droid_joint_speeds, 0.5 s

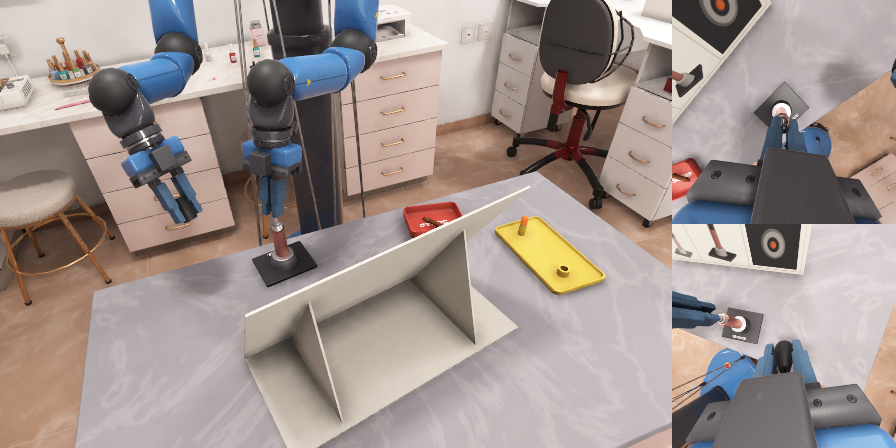R joints -9 14 90 22 -85 -48, 574 -57 174, 26 42 -87, 85 -53 0, 25. L joints -17 7 98 0 -91 0, 514 80 144, 24 -7 -97, -30 -95 0, 10. Torso joints 803. Base. Camera 1146 339 630, -76 -17 -62, -16 98 -7

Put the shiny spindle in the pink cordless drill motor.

[0.00, 0.00, 0.00, 0.00, 0.00, 0.00, 1.00, 0.00, -0.01, -0.06, 0.00, 0.07, 0.00, 1.00, 0.000, 0.000, 0.000, 0.000]
